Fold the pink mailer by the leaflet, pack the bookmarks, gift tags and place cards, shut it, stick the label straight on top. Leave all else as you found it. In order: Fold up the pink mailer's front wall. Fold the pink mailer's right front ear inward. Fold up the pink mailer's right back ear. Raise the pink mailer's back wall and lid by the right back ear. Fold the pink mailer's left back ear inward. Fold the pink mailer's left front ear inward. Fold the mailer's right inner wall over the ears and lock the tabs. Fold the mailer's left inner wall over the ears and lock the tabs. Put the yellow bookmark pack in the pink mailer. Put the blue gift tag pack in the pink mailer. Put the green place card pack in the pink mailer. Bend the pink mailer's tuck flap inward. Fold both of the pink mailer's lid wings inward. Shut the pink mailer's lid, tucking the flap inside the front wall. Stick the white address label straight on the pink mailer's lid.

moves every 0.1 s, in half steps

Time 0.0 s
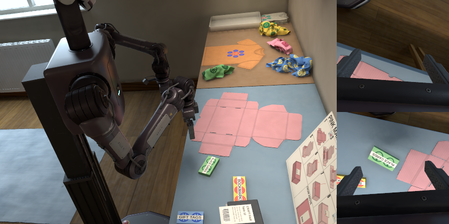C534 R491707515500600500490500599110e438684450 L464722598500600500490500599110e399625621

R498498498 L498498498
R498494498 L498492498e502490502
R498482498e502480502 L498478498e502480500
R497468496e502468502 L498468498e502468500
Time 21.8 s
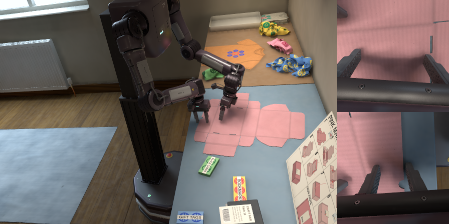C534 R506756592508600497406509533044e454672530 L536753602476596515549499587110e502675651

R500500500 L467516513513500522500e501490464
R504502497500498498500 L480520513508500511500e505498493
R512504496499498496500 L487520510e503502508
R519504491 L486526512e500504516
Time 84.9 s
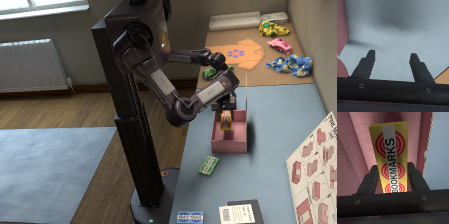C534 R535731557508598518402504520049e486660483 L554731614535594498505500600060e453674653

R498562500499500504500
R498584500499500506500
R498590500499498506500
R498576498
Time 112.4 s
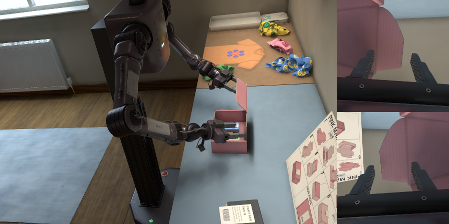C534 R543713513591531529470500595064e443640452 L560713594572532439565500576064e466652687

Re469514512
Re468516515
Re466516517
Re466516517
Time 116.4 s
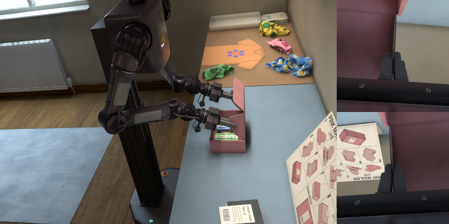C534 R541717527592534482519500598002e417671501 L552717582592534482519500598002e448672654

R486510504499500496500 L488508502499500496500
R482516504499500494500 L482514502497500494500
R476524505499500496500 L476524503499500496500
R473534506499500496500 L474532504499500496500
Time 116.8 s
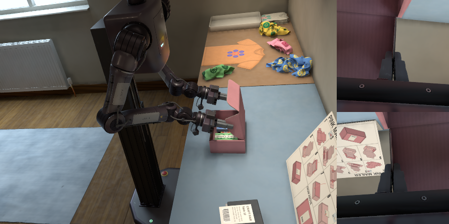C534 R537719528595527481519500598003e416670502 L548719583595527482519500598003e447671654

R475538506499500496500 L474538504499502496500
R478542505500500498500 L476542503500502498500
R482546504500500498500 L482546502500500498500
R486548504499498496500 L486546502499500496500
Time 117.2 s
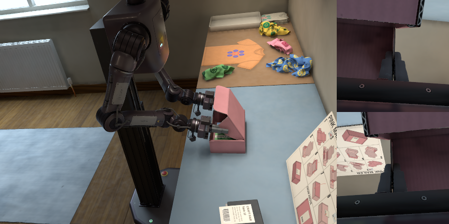C534 R532726529596519481520500598003e415671505 L543726584596519482519500598003e445672651

R492546501500498498500 L490544501500502498500
R496542501500500500500 L494542499500502498500
R500538500500500500500 L498536498500500500500
R502530500500500500500 L500530498500500502500
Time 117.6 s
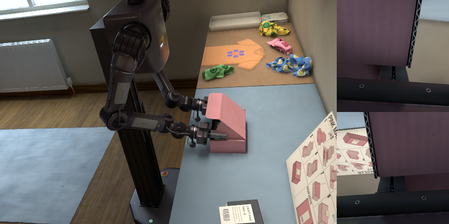C534 R531733529597514481519500598003e417673509 L541733584597514481519500598003e446673646

R502520500
hold
R504510499
hold
L502506498501502504526
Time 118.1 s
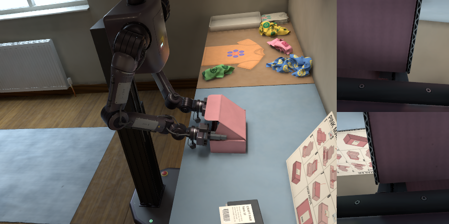C534 R530734529597513481520500598002e418673510 L541734584597514481519500598002e446674645

hold
hold
hold
hold
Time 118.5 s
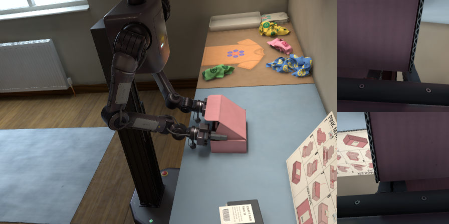C534 R531734529597514481519500598002e418673510 L542735583597515481519500598028e446674646

hold
L496500503
L473492512
L449482523504500499507e476482532
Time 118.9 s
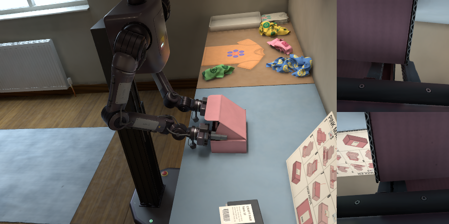C534 R531734529597514481519500598002e418673510 L538733585597516481520500598028e445673647

L440470547522504499500
L443460568542508498517
L451456583556512498500
L466454587564514499516
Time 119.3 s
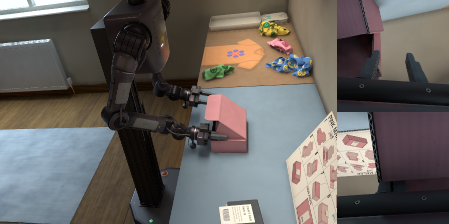C534 R531734529597514481519500598002e418673510 L526725601595522480526467591052e440663665

L486452560566518507500
L507450525561524518506
L531450488554528529500
L547448463552528537507
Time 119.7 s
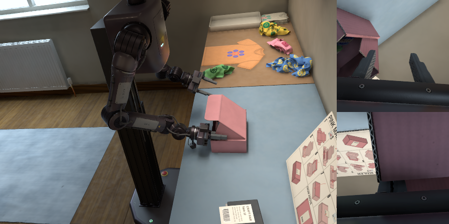C534 R531734529597514481519500598002e418673510 L529714604585547478550439562065e448651683

L552446452550530542500
R499504496 L548450453546530540506
L532464467534522530500e518550457
L515478480521514519500e502542455
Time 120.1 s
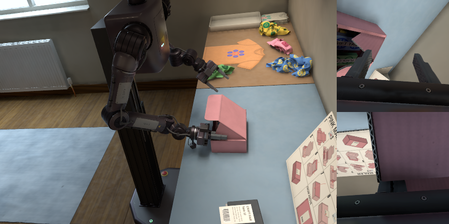C534 R531734529597514481519500598002e418673510 L538704596566573481574441531072e456658679

L508484485514508514500
L510486486514508512500
L512486484514508510500
L513484480514510512500e602524478
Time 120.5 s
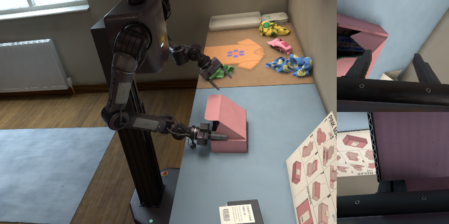C534 R531734529597514481519500598002e418673510 L540701593557580485581446520072e462666671

L509486479512510513500e645502494
L501492476512510511500e656478503
L494498473510508511500e627468501
L492498471510508511500e582476491
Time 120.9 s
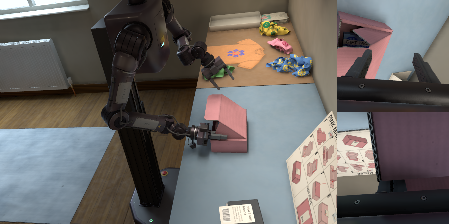C534 R531734529597514481519500598002e418673510 L541700587550586488587451510072e493663671

L487496467510508511500e546492482
R499504496 L485496466510510511500e525504476
L487496465510510511500
L474500443510514515500
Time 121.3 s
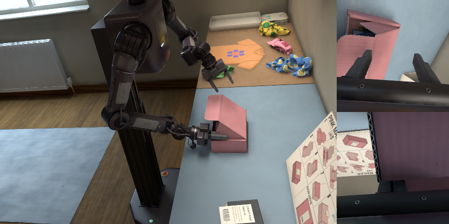C534 R531734530597514481519500598002e418673510 L538699579541591491591459500072e501662666

L455508409513520520500
L448520400513522522500
L454532411511518523500
L468548442507512523500e463538422
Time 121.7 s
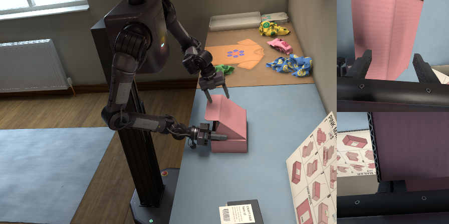C534 R531734529597514481519500598002e418673510 L528705560524597496596476483072e503670646

L487560476505506524506
L503560495505502524500
L514548500503500524495
L516534500501500508500
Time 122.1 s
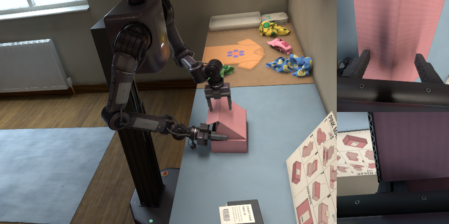C534 R531734529597514481519500598002e418673510 L529716558506600498598494481079e492677634

L510522499498500486475
L514518500494498471500
L522520501493498465479
L524524501493498465500
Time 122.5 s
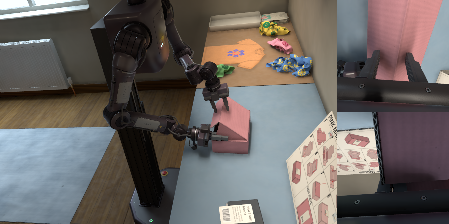C534 R532735528597514479521502598003e420674511 L531718557523597495595477481043e492676638

L518524500493498467486
L514516500494498471500
L508516501494498475490
L506512501495498480500
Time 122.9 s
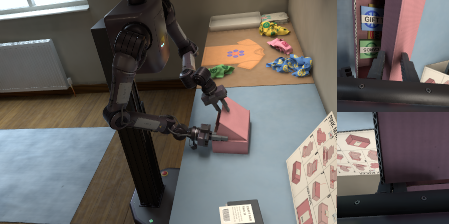C534 R532735528597514478522502598002e419674512 L534719557543590491588456483027e499673643

L503512504498500486500
L503510504
L501508504500498498500
L501508504
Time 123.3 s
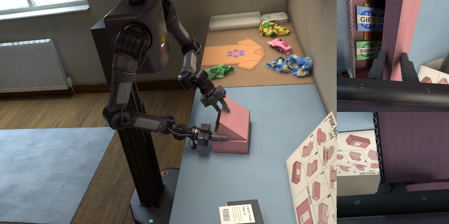C534 R532735528597514478522502598002e419674511 L534719556548587491586451483026e504671644

hold
hold
R498498500500500500500 L499508504
hold
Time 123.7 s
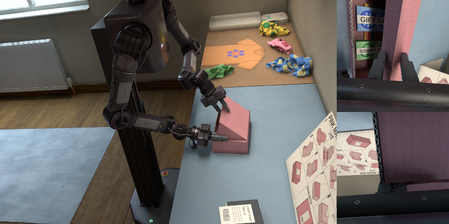C534 R532735528596514478522502597002e419674512 L534720556548587491586451483026e503671644

hold
hold
R500500500500500500500
hold
hold
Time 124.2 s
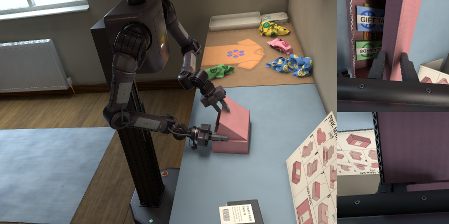C534 R532735528596514477523502597002e419674512 L534720556548587491586451483026e503671644

hold
hold
R498498500500500500520
hold
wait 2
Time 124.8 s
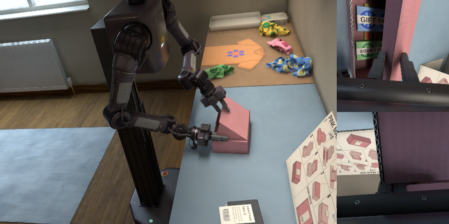C534 R532735528596514477523502597008e419674512 L534720557548587491586452483026e503671644

hold
hold
hold
hold
R483498506504494501500
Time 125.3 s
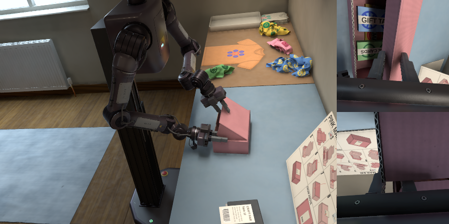C534 R531735528597514478522502598022e419674512 L534720557547588491586452483026e503671644

R451492513505492503500
R431484499490492503503
R432478473468490504500
R442476447450486507507 L496500503500504498496
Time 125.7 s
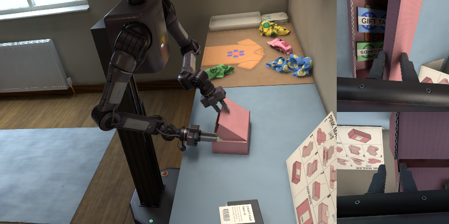C534 R518731526597516484514516598030e411668504 L534720556547588490586452483026e502671644

R453476424438484506500 L497502505499508494500
R460476417434482507504 L492508503496510488500
R464476416432482507500 L486516504495506480500
R465482408434482507503 L483522506495502476500
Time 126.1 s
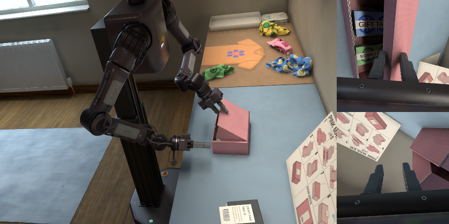C534 R509726507598515490499562579036e407658485 L533723557556581486579442480024e504670646

R467490393439484508500 L485526506495500476500
R474498382447486507500 L487528506495500478500
R481508379458490504500e521462445 L487530506493500479500e479514483
R485512377464492503500 L489528506493500481500e464522491
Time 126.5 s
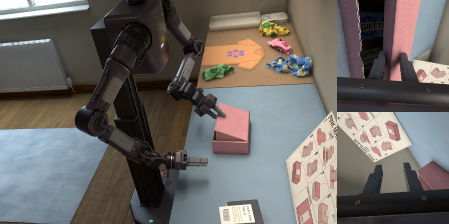C534 R504727481599516494489586550036e410647470 L530729558569570482568428483024e507670640

R487514379466492505500 L491524505496500484500e465518495
R486514381466492505500 L493516505500500500500e480508505
R487514379466490505500 L493506505505500524500
R487516379466490505500 L493500505509500537500
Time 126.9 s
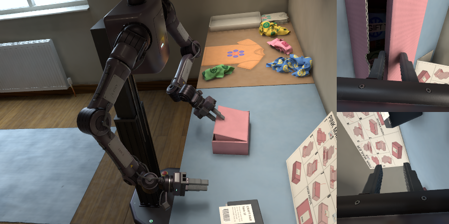C534 R502730453598518497483595524036e415644464 L529731558565574483572433482024e503671642

R487516379466492505500 L494498503509500539500
R487516389470494504500 L494498503509500537507
R486510401472494504500 L492498503509502535500
R489508433480496503500 L485500506511502535536
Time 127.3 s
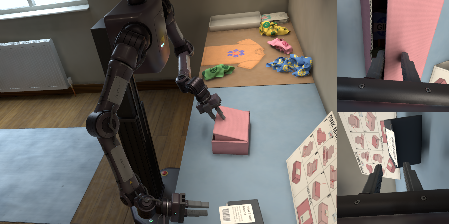C534 R499733429598520499480598502036e420650465 L527731558542590489587457478036e494673649

R496504470 L473504510511500537500
L475504509509498535500
R499496504 L485500508509500535500
L493502505509500535500
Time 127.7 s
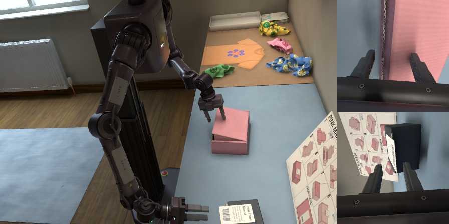C534 R499734428598520498480598501036e421651466 L524731559516599496596484476062e477678643

L494506503509500535500
L494512503506500527500
L496520503
R498498502 L496522503500500502500
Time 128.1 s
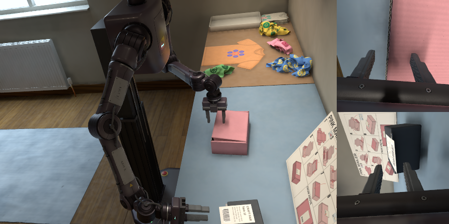C534 R499734428598521498479598501036e421651466 L523735560500600500597500475062e471680633

L498520502
L498518502
L498518502
L500514502
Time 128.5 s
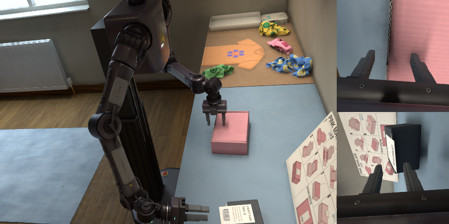C534 R499734428598521498479598501036e421651466 L522738560500600499597499475062e469680632

L500510502
L498510502
hold
hold
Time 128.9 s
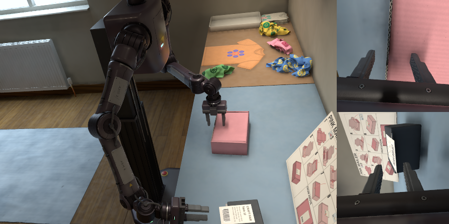C534 R499734428598521498479598500036e421651466 L522738560501600499597498475062e469680632

hold
hold
R502498502
hold
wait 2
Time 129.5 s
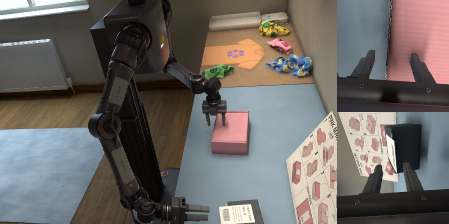C534 R499734428598520498480598501036e421652466 L522738560502600499597498475062e469680632

R520502501 L501484504
R542508500 L507460509501500504487
R550510499 L538448529500500502500
R546508500 L568454553500500500473
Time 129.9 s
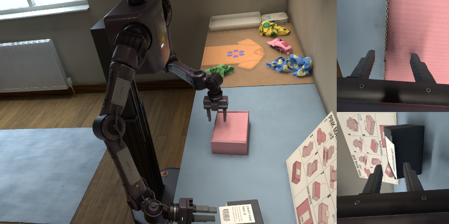C534 R507736427598520498480598501036e425654466 L526732562500600500597500476062e471680633

R539506503 L582462566500500498500
R531504502498500500464 L584466567500500498460
R516500502 L584466567500500498500
R504498501 L581468564500500498480
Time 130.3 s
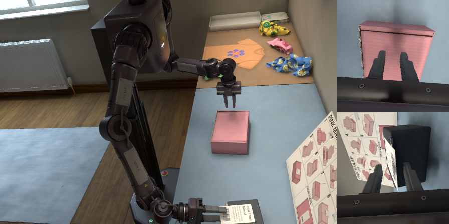C534 R514737427598520498480598500036e429656466 L545724577501600499597499475021e474680632

L570472555
L552478543500500498500
L530486524
hold
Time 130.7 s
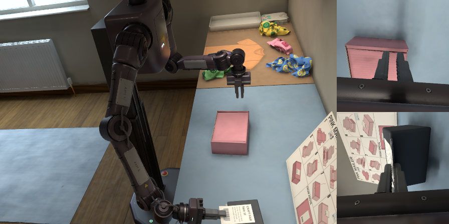C534 R514737427598520498480598500001e429655466 L557719586502600499597498475013e478680630

hold
L498500502
R498502502500500502500
hold
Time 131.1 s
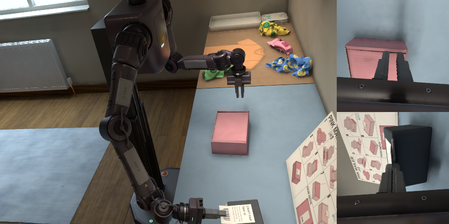C534 R514737427598520498480598500000e429656466 L557719586502600499597498475013e478680630

hold
hold
hold
L500500502
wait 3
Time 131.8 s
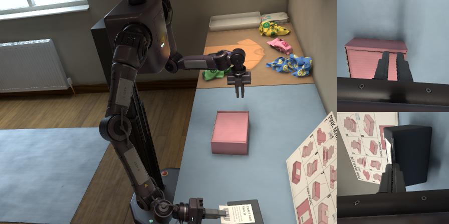C534 R514737427598520498480598500000e429656466 L557719586502600499597498475013e478680630

R496476503
R494450503
R487424512
R484416532 L497498505
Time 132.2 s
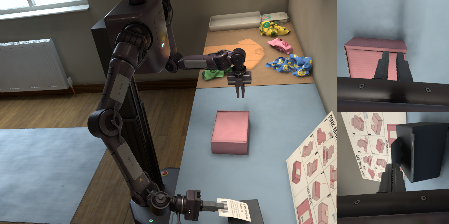C534 R513725429598521498479598500000e424644459 L557719586502600499597498475013e478680630

R498442573500504500500
R513476609500506498500
R517494627500506498500
R520498629500506500500
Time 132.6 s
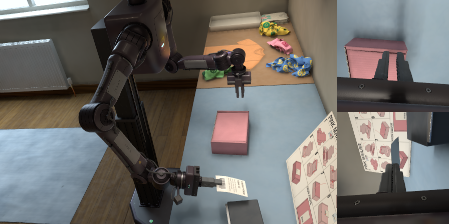C534 R515720452598521494479598501000e421635455 L557719586502600499597498475013e478680630

R517502627500506500500
R517502625500506498500e494542527
R517502627500506498500
R519502627500506500500
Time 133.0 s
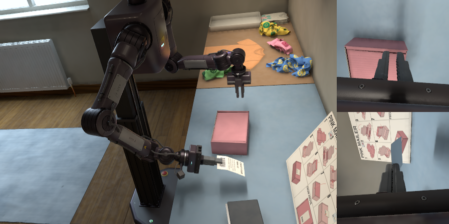C534 R519721480597521489479598502000e419643461 L557719586502600499597498475013e478679630

R519502627500506500500
R519502627500506500500
R519502627500506500500
R517502625500506500500
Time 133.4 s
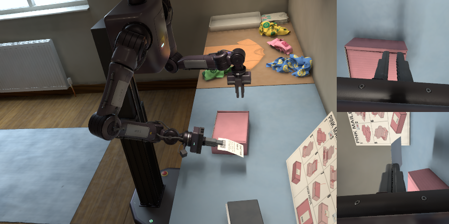C534 R524722507596521483479598503000e417658475 L557719586502600499597498475013e478680630

R517502625500504500500
R517502625500506500500
R519502625500506500500
R517502623500506500500e526544601
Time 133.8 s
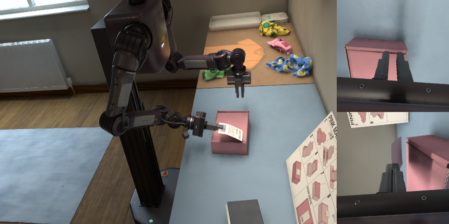C534 R528722535595521479479598504000e420671497 L557719586502600499597498475013e478680630

R516502617500506500500
R514502605500504500500
R509500563
R501500520
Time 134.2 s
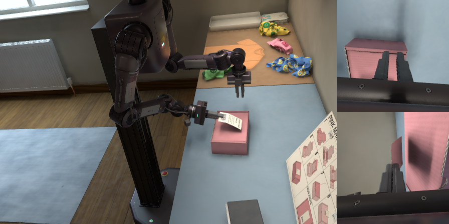C534 R531723553595521476479598504000e425676516 L557719587502600499597498475013e478680630

hold
hold
hold
hold
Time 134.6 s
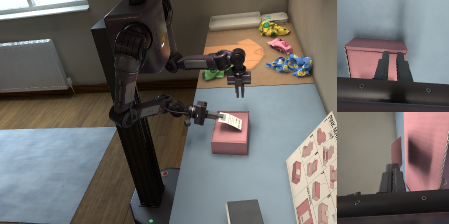C534 R530723552595521477479598505000e425676516 L557719586502600499597498475013e478680630

R496500499
hold
R498500498
hold
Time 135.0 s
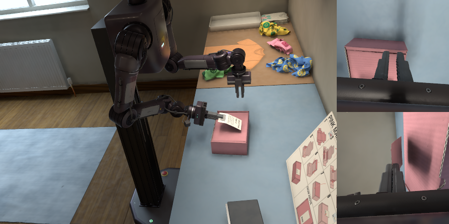C534 R530723552595521477479598505000e424676516 L557719586502600499597498475013e478680630

hold
R498516500 L489508467
R496534501 L481516432
R494540499 L474522411
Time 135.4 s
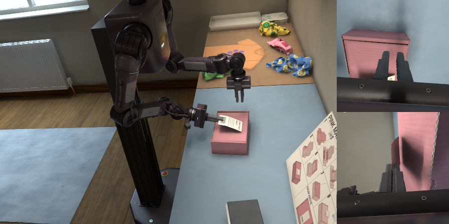C534 R530728552595521477479598505000e425676517 L555722577502600499597498475013e479680628

R492536499 L472526401
R490530501 L472526397
R490526503 L472528401
R494514503 L474538415
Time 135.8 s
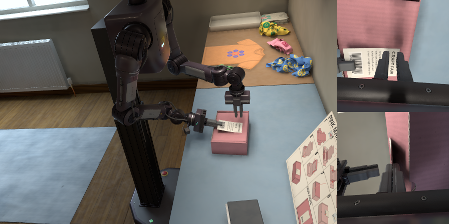C534 R528735553595521477479598505000e426677520 L549729555502600499597498475013e484678620

R498504500 L481550436
L489548465
L494540489
L498522502
